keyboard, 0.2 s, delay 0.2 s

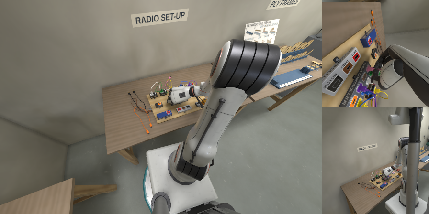R 93 657 557, -23 74 63, -94 0 -34, 0, tips 24 56 155, 27 75 156, 10 64 88, -14 61 79, -31 60 72. Base. Camera 715, 0 81 58, 100 0 0

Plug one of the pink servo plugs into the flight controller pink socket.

> thumb 0 -5 1 index -1 6 1 middle 0 -1 4 ring 0 0 2 little 1 -2 3
